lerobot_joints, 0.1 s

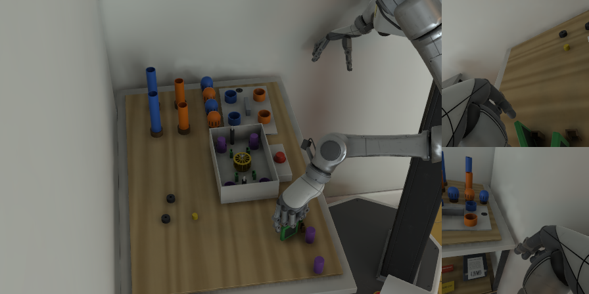R joints -42 19 -27 131 -4 -44 35, 274 -204 900, 5 33 -94, 99 -11 1, 104, tips 9 -10 133, 25 112 135, 7 113 135, -11 113 131. L joints -44 14 2 119 -18 -57 66, 194 494 871, -1 0 -100, -50 -87 0, 43, tips 12 -10 134, 16 -92 135, 6 -47 80, -11 -43 71. Torso joints 939. Base. Camera -49 1509 2079, 29 -68 -68, -92 -39 -1
{"right_j1.pos": -41.6, "right_j2.pos": 18.5, "right_j3.pos": -26.6, "right_j4.pos": 130.8, "right_j5.pos": -3.9, "right_j6.pos": -44.1, "right_j7.pos": 34.9, "right_grip.pos": 100, "right_thumb_x.pos": 8.8, "right_thumb_y.pos": -10.0, "right_thumb_z.pos": 133.1, "right_index_x.pos": 24.9, "right_index_y.pos": 112.3, "right_index_z.pos": 134.9, "right_middle_x.pos": 6.5, "right_middle_y.pos": 112.7, "right_middle_z.pos": 135.3, "right_ring_x.pos": -11.4, "right_ring_y.pos": 113.1, "right_ring_z.pos": 131.3, "left_j1.pos": -43.9, "left_j2.pos": 13.9, "left_j3.pos": 2.1, "left_j4.pos": 119.1, "left_j5.pos": -17.6, "left_j6.pos": -57.4, "left_j7.pos": 66.1, "left_grip.pos": 41, "left_thumb_x.pos": 12.0, "left_thumb_y.pos": -10.1, "left_thumb_z.pos": 133.8, "left_index_x.pos": 16.2, "left_index_y.pos": -91.6, "left_index_z.pos": 135.5, "left_middle_x.pos": 6.3, "left_middle_y.pos": -46.9, "left_middle_z.pos": 79.8, "left_ring_x.pos": -10.9, "left_ring_y.pos": -43.4, "left_ring_z.pos": 70.8, "t1.pos": 938.6, "forward.pos": 0.0, "left.pos": 0.0, "turn_left.pos": 0.0}

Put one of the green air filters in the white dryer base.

{"right_j1.pos": -41.6, "right_j2.pos": 18.5, "right_j3.pos": -26.6, "right_j4.pos": 130.7, "right_j5.pos": -3.9, "right_j6.pos": -44.0, "right_j7.pos": 34.9, "right_grip.pos": 100, "right_thumb_x.pos": 8.8, "right_thumb_y.pos": -9.9, "right_thumb_z.pos": 133.1, "right_index_x.pos": 24.9, "right_index_y.pos": 112.2, "right_index_z.pos": 134.9, "right_middle_x.pos": 6.5, "right_middle_y.pos": 112.7, "right_middle_z.pos": 135.4, "right_ring_x.pos": -11.4, "right_ring_y.pos": 113.0, "right_ring_z.pos": 131.4, "left_j1.pos": -43.4, "left_j2.pos": 13.3, "left_j3.pos": 2.1, "left_j4.pos": 117.1, "left_j5.pos": -18.4, "left_j6.pos": -55.9, "left_j7.pos": 66.3, "left_grip.pos": 37, "left_thumb_x.pos": 12.6, "left_thumb_y.pos": -12.5, "left_thumb_z.pos": 133.8, "left_index_x.pos": 16.2, "left_index_y.pos": -86.7, "left_index_z.pos": 135.5, "left_middle_x.pos": 6.3, "left_middle_y.pos": -46.8, "left_middle_z.pos": 79.5, "left_ring_x.pos": -10.9, "left_ring_y.pos": -43.6, "left_ring_z.pos": 70.3, "t1.pos": 938.6, "forward.pos": -0.1, "left.pos": 0.1, "turn_left.pos": 0.0}
